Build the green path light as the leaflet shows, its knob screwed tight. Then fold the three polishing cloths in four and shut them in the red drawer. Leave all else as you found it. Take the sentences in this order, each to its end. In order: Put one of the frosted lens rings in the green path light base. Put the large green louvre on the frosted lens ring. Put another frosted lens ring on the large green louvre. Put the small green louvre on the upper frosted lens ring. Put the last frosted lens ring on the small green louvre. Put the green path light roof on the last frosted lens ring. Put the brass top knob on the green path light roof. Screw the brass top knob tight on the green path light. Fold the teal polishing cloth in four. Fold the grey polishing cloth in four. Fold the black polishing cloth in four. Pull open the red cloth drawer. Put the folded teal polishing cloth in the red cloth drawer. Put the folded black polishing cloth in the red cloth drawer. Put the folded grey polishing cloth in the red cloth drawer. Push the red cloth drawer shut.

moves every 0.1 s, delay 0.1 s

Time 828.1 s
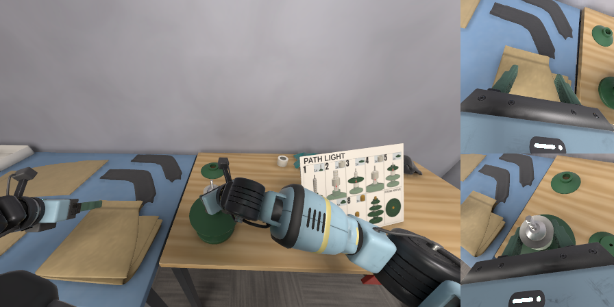C534 R481599332456565562582500558055e577577273 L387598323500571570600500499075e351549217 E514534

R500506499
R500506500
R501505500
R501505500
R500505500
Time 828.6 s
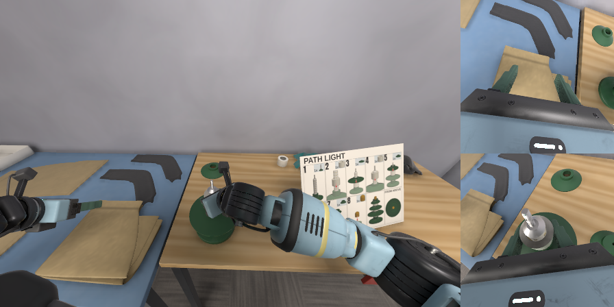C534 R481602332456565562582500558055e577579272 L387598323500571570600500499075e351549217 E514534

R500506500
R500506500
R500506500
R500504500
R500503500
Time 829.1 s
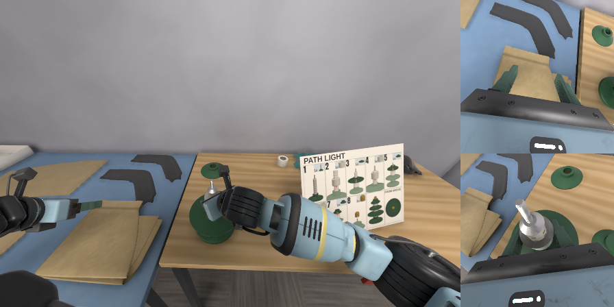C534 R481605332456564562582500558055e577581271 L387598323500571570600500499075e351549217 E514534

R500503500
R500503500
R500502500
R500502500
R500502500
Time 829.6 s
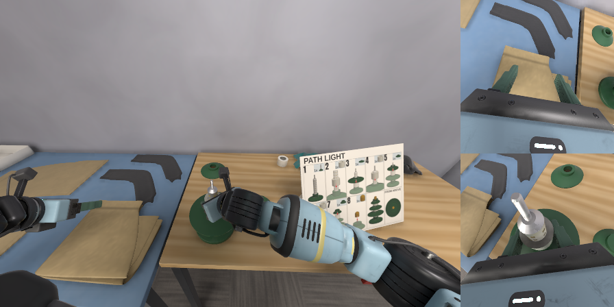C534 R481606332456565562582500558055e577582271 L387598323500571570600500499075e351549217 E514534

R500502500
R500502500
hold
R500501500
R500502500
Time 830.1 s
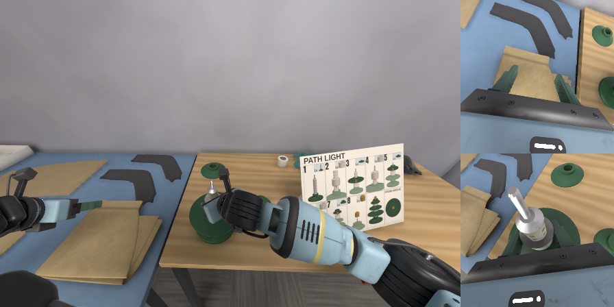C534 R481607332456565562582500558055e577582271 L387598323500571570600500499075e351549217 E514534

R500503500
R500502500
R500503500
R500500500
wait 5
R500500500500500500525
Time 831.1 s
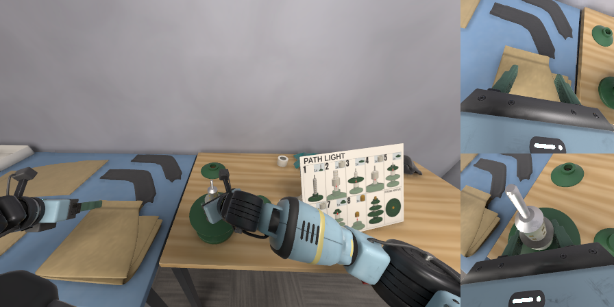C534 R481608332456564563582500558055e577583270 L387598323500571570600500499075e351549217 E514534

hold
hold
hold
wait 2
R505493493 L508500509500501500500
R510485486 L516501518500503500500
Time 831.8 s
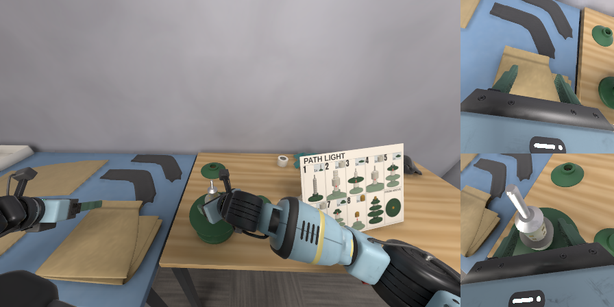C534 R481607332456564563582500558080e578582270 L388598324500571570600500499075e351549219 E514534

R512483484 L519501522500503500500
R512483484 L518501522500503500500
R511483483 L518501522500503500500
R513484483499500499500 L518501522500503500500
R524490483496500497500 L519501521500503500500
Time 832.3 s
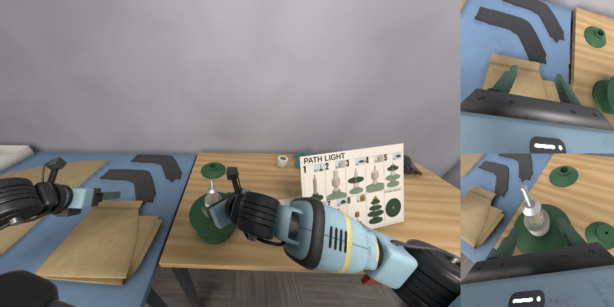C534 R488598323456564563582500558080e586579269 L398598336505571570600500493075e350549237 E514534

R536494483494500496500e530487491 L518501521500503500500
R541497482493500495500e534486488 L519501522500503500500
R541498481492500495500e532487486 L519500522501503500500
R541498481492500495500e531488485 L518501521501503500500
R541497481492500495500e530487483 L518501521500503500500
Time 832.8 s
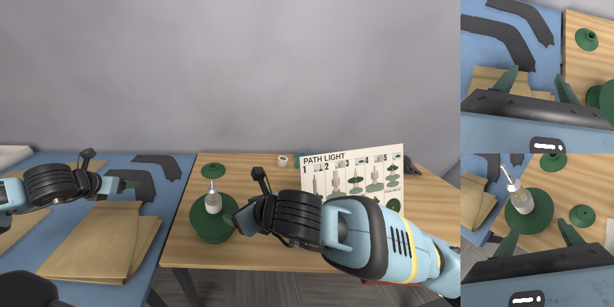C534 R507595313462575554582500558080e603573262 L408599348509571570599500487075e353549253 E514534

R541498481492500494500 L518501521500503500500
R542497482492500494500 L518500522500503500500
R541498482492500495500 L518501522500503500500
R541498481493500495500 L519500522500503500500
R544501480493500495500 L518501521500503500500
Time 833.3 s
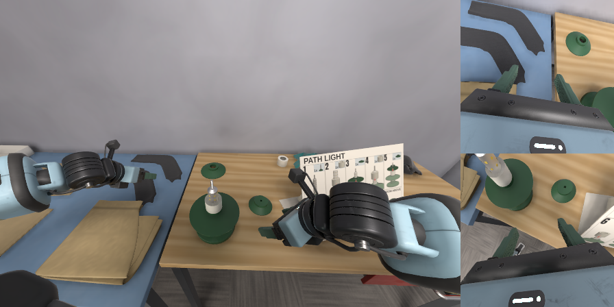C534 R530594302470585543582500558080e618567250 L419599360513571569598500482075e359549268 E514534

R546503480493500495500 L518501521500503500500
R546504480493500495500e526488464 L519502521501503500500e513497524
R546504480493500495500e524487463 L520502520501502500500
R546505480494500496500 L520503519500502500500
R546505479494500496500 L522506518500503500500
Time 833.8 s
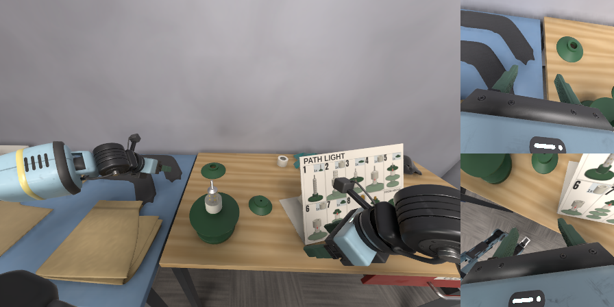C534 R555596291478592532582500558080e632561229 L429601371516571569597500477075e367548281 E514534

R546504479493500495500 L524507518
R547504479493500495500 L524508517500502500500
R547505479494500495500 L523507517500503500500
R546504479494500495500 L523506517
R546504480493500495500 L524506517500502500500
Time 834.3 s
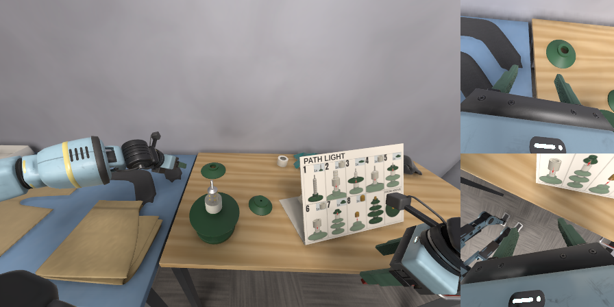C534 R581598279486597521581500558080e638556207 L442604381520571568596500472075e378550292 E514534

R546504479493500496500 L524507517500503500500e521500518
R540505474494500496500 L523507518
R534505468495500496500 L523506518501502500500
R531505466496500496500 L524506517500503500500
R531506466496500496500 L524507516500503500500
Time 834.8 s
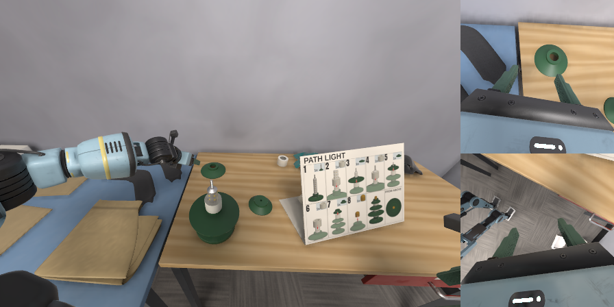C534 R602600265493599510581500558080e638549186 L455608390523571567595500468075e390551301 E514534

R531506466495500497500 L524506517
R531506466495500497500 L523507517500502500500
R531505467495501496500 L523507517500503500500
R529505469495501497500e491491473 L522506516
R518503481497500498500e494496483 L514504510500501500500
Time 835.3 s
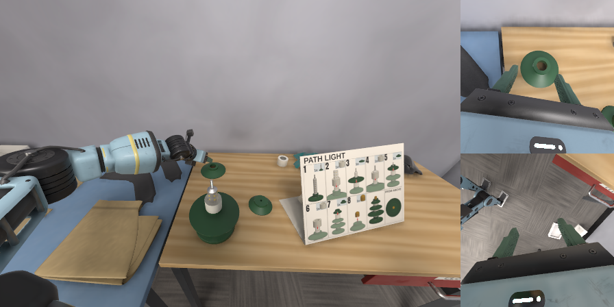C534 R619603246499600501582500558080e633541168 L468612399526571565593500463075e405554308 E514534

R506501494
L499503500500500500500
L499497501
hold
hold
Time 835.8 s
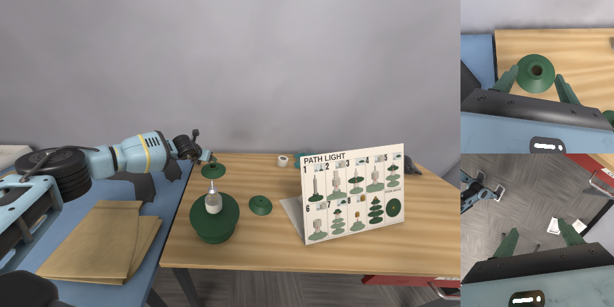C534 R622604243500600500581500558080e633540167 L471612401526571566593500463075e407555309 E514534

L503509506500500500497
R500500500 L506518512500500500495
L509522515
L509521515
L509521514
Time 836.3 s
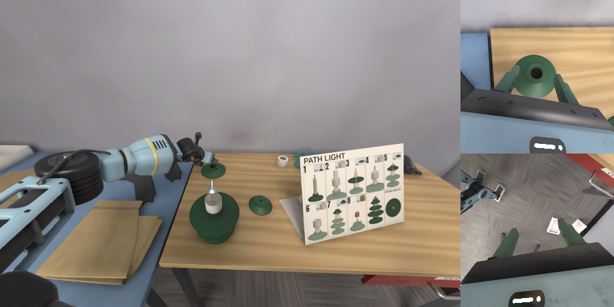C534 R622604243500600500581500558080e633540167 L474620406527571565593500463070e416560311 E514534

L507520513
L504512508
L501503503501500500497
L500500500500500500497
hold
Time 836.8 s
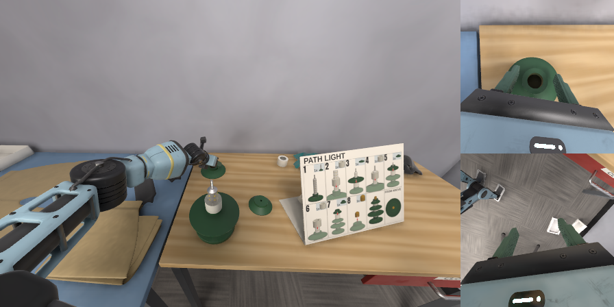C534 R622604243500600500581500558080e633540167 L476626410527571566593500463067e423564311 E514534

L500500500
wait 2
L500500500
L500502500
L500503500
L500503500
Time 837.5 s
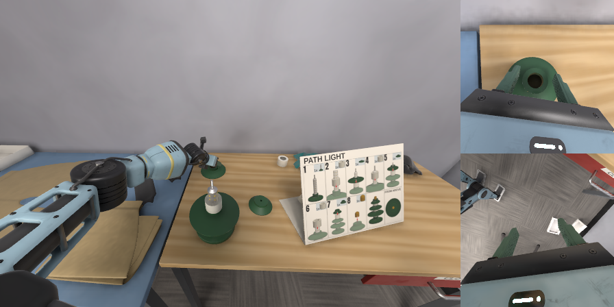C534 R622604243500600500581500558080e633540167 L476627410526571565593500463067e424565311 E514534

L500502500
L500503500
L500503500
L500502500
L500502501501500500500
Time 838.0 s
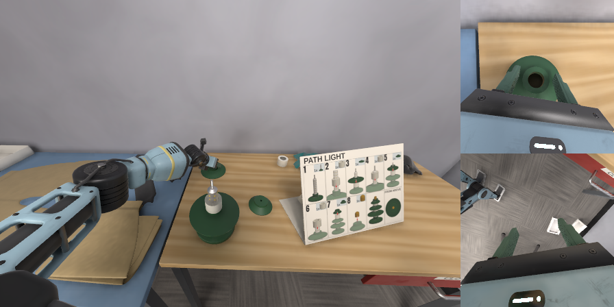C534 R622604243500600500581500558080e633540167 L476629410526571565593500463067e424566311 E514534

L500503501
L500503500
L500502500
L500503500
L500503500
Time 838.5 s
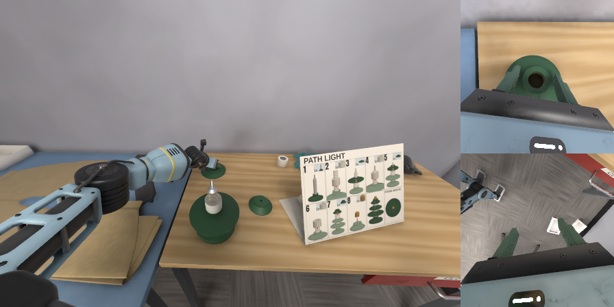C534 R622604243500600500581500558080e633540167 L476630410526570566593500463067e425567311 E514534

L500503500
L500503500
L500503500
L500503500
L500503500
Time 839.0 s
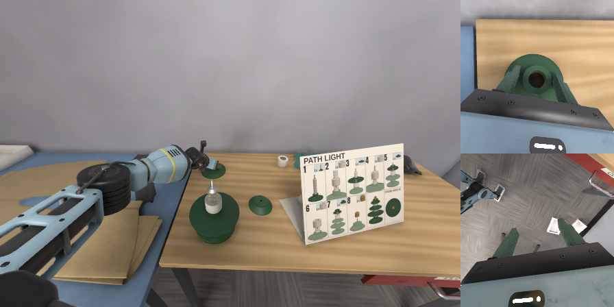C534 R622604243500600500581500558080e633540167 L476632410527570566593500463067e426568311 E514534

L499503500
L500500500
hold
hold
hold
hold
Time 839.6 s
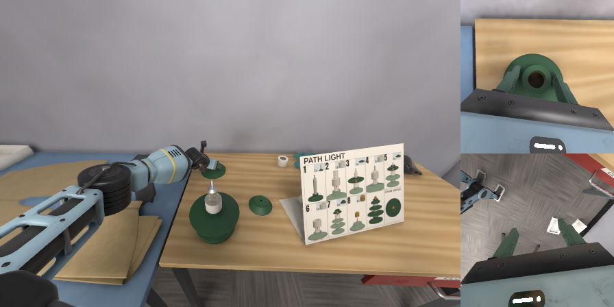C534 R622604243500600500581500558080e633540167 L476632410527570566593500463067e426568311 E514534

hold
L499499500
L499498500500500500493
hold
L500499500500500500493
hold
L500500500500500500493
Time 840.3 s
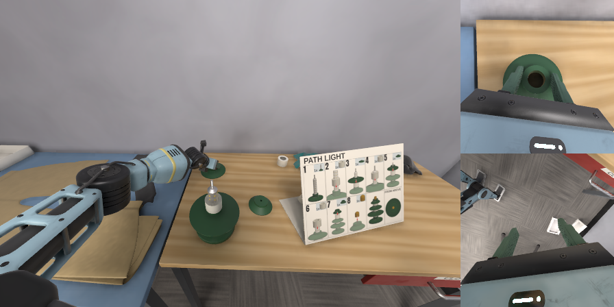C534 R622604243500600500581500558080e633540167 L476631410526570566593500463055e425567311 E514534

hold
hold
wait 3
L500495499
L500490498
L500487498
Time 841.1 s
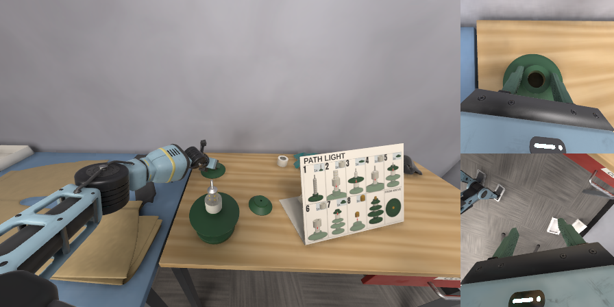C534 R622604243500600500581500558080e633540167 L476629410526570566593500463054e424566311 E514534

L499488498
L499488498
L500489498
L500493499
L500497500
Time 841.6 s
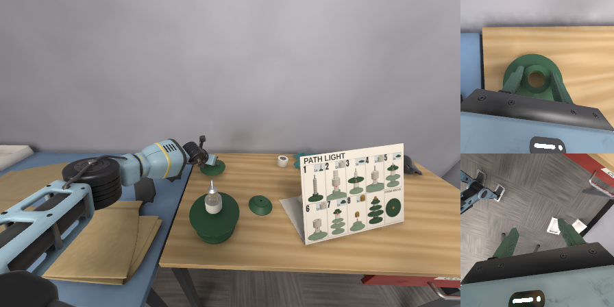C534 R622604243500600500581500558080e633540167 L476623409526570566593500463054e420563311 E514534

hold
hold
L499485495
L498470490
L497463488
L498466487
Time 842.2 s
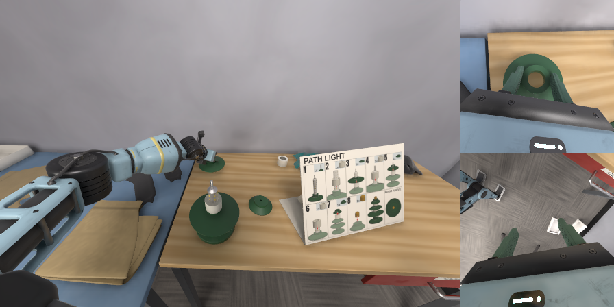C534 R622604243500600500581500558080e633540167 L475613406526570566593500463054e414557311 E514534

L498465488
L497465488e485479497
L497465488
L498467488
L500473483499504500500
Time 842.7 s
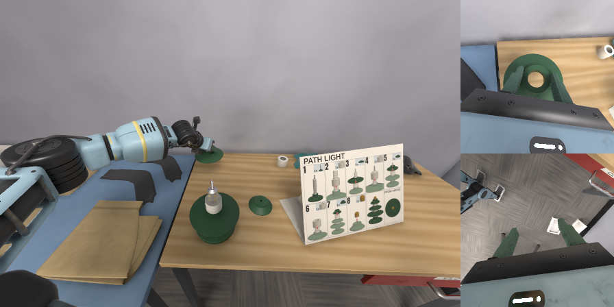C534 R622604243500600500582500558080e633541167 L474595399527570566593500463054e405547309 E514534

L502477477500508500500
L503479474500509500500
L503479474500509500500
L504479474500509500500
L504480474500509500500
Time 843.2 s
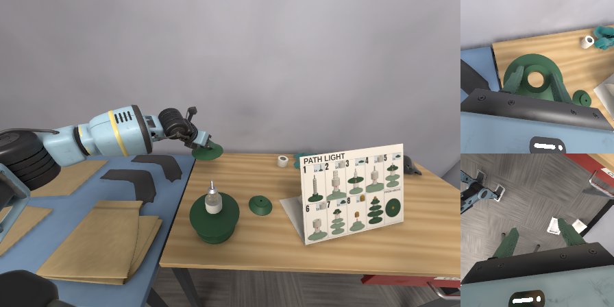C534 R622604243500600500581500558080e633541167 L475583386536570561586500449054e395543304 E514534

L504480474500510500500
L503479474499510500500e485489490
L503480474499509500500
L504481473500509500500
L506487468500511500500
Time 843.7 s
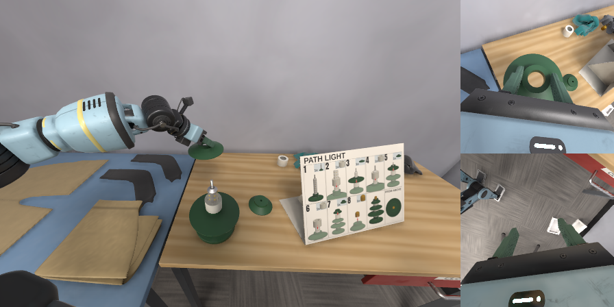C534 R622604243500600500581500558080e633540167 L477571371547571553575500434054e387538299 E514534

L508495463500513500500
L509500460500513500500
L509500459500513500500
L509499460500513500500e489499491
L509500461499513500500e491497492
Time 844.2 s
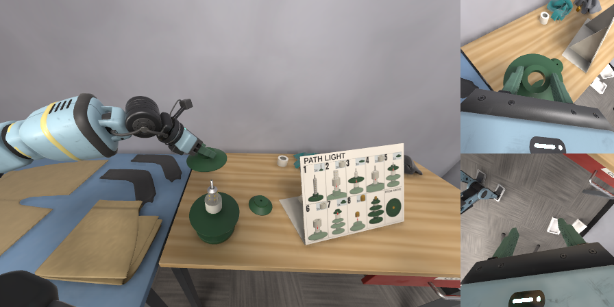C534 R622604243500600500581500558080e633540167 L482570350558570541557501418054e380538294 E514534

L507501469499510500500
L506502477500506500500
L506503481500504500500
L506503481500504500500
L505502481500505500500
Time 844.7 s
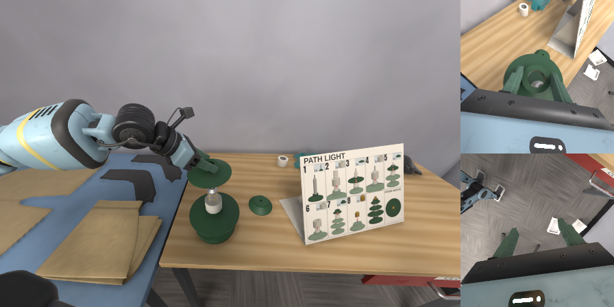C534 R622604243500600500581500558080e633540167 L485571336563571533546500411054e378539292 E514534

L504502483500504500500
L503501489
L501500496499501500500
hold
hold
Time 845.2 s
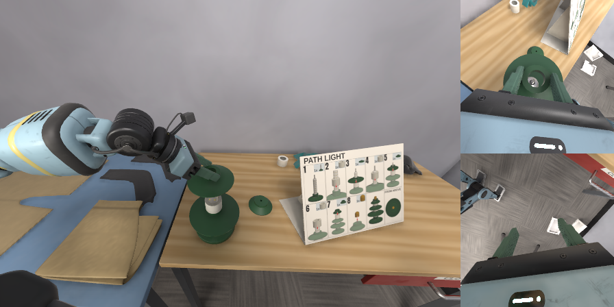C534 R622604243500600500581500558080e633540167 L486572331564571530542500409054e378539291 E514534

hold
L501503501
L501507502501500500500
L501509502
L500509501
L500510500
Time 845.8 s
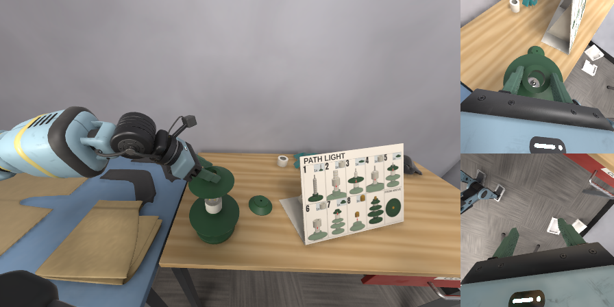C534 R622604243500600500581500558080e633540167 L487575332564571530542501409054e378541292 E514534

L500512500
L500514500
L500515500
L500514500
L500513500
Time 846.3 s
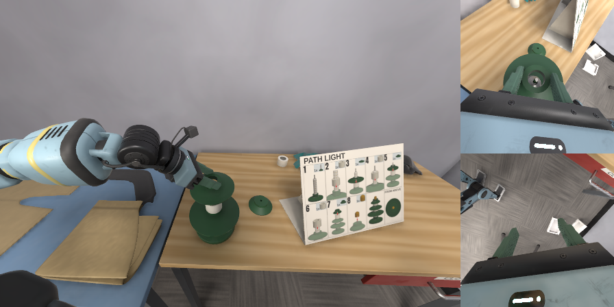C534 R622604243500600500581500558080e633540167 L487582332564571530542500409054e378544292 E514534

L500507500e500500500
L500502500e500497500
hold
hold
hold
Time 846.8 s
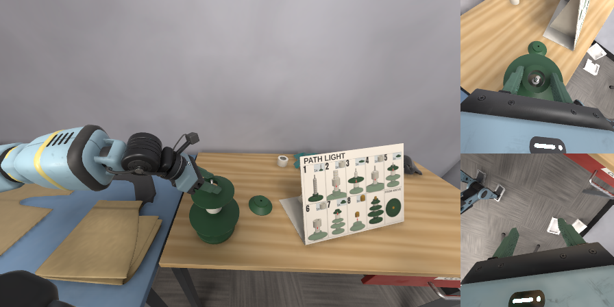C534 R622604243500600500581500558080e633540167 L487585332564571530542501409054e378544292 E514534

L500502500
L500505500
L500506500
L499505500
L499505500500500499500
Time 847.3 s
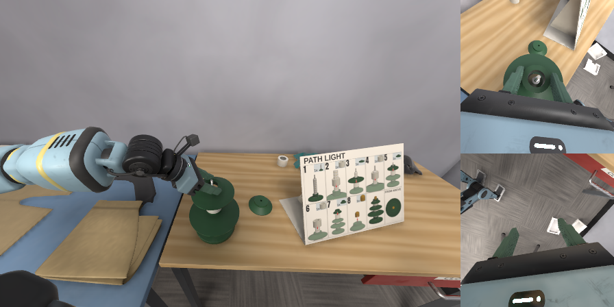C534 R622604243500600500581500558080e633540167 L487587332564571530542501409054e378545292 E514534

L500505500
L500505500
L500505500
L500505500
L500505500
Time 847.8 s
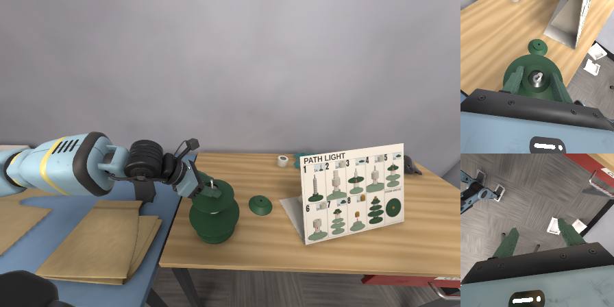C534 R622604243500600500581500558080e633540167 L487590332564570530542500409054e378546292 E514534

L500505500
L500505500
L500505500
L500505500
L500505500
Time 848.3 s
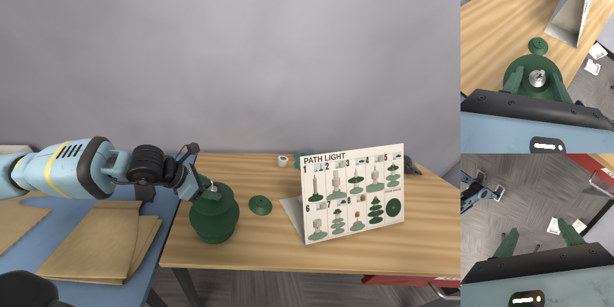C534 R622604243500600500581500558080e633540167 L487593332564570530542500409054e378547292 E514534

L500505500
L500505500499499500500
L500505500
L500504500500500500500
L500503500
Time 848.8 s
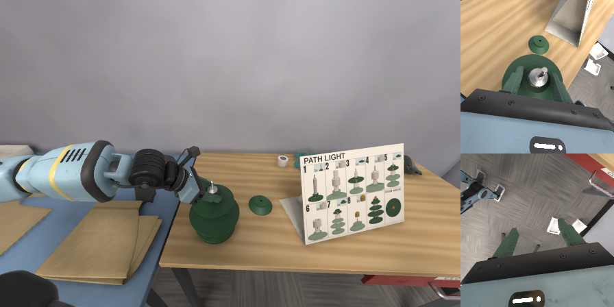C534 R622604243500600500581500558080e633540167 L487596332564571530543500410054e378549292 E514534

L500502500
L500502500
L500502500
L500502500
L500502500
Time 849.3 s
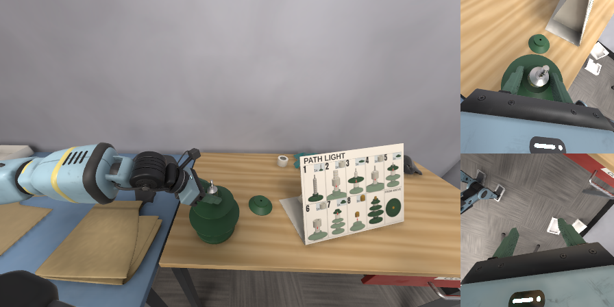C534 R622604243500600500581500558080e633540167 L487597332564571530543500410054e378549292 E514534

L500502500
L500502500
L500502500
L500502500
L500502500
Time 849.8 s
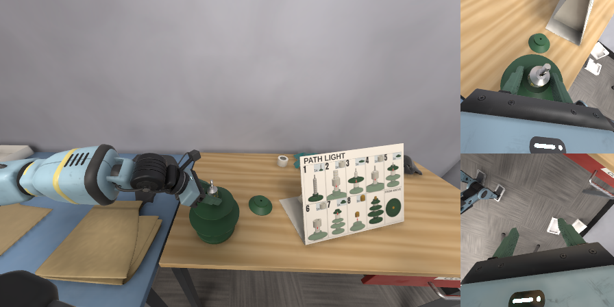C534 R622604243500600500581500558080e633540167 L487598332564570530543500410054e378550292 E514534

L500503500
L500500500
hold
hold
hold
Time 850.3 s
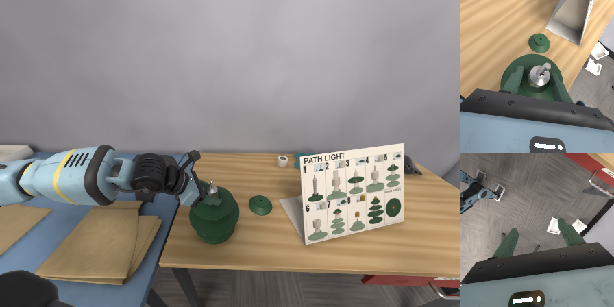C534 R622604243500600500581500558080e633540167 L486598332564570530543500410054e378550292 E514534

hold
hold
L501500500500500500521
hold
L500500500
hold
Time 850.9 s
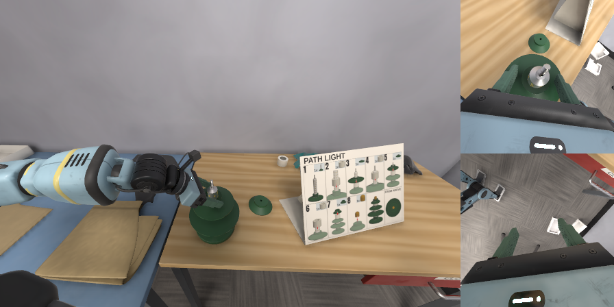C534 R622604243500600500581500558080e633540167 L487598332564570530543500410075e378550292 E514534

hold
hold
L493493497
L487486494
L484483492
L484483492
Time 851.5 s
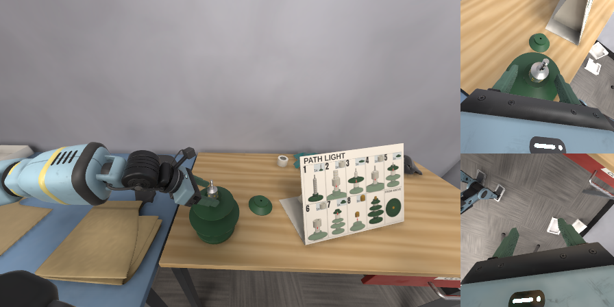C534 R622604243500600500581500558080e633540167 L482594330564570530543500410075e374548288 E514534

L485483493
L485483492
L485483493
L483484493
L472489495499496501500
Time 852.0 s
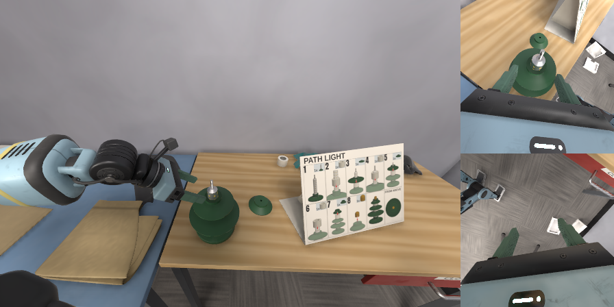C534 R622604243500600500581500558080e633540167 L473584326564570531543500410075e366546280 E514534

L461493497498493502500
L456495498498491503500
L456495498498491503500
L456496498498491503500
L456496498498491503500
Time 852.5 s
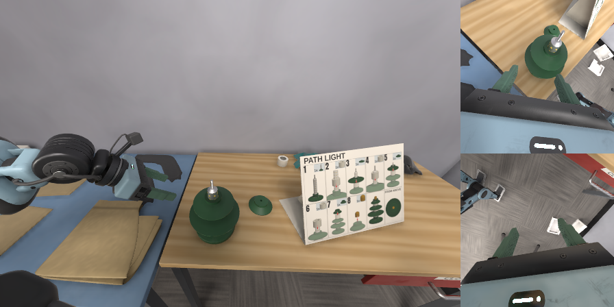C534 R622604243500600500581500558080e633540167 L450581325555574538557499418075e356547261 E514534

L456495498498491503500
L456495498498491503500
L456496498498491503500e492506469
L459496498498492502500e495507473
L475497499499495501500e498505484
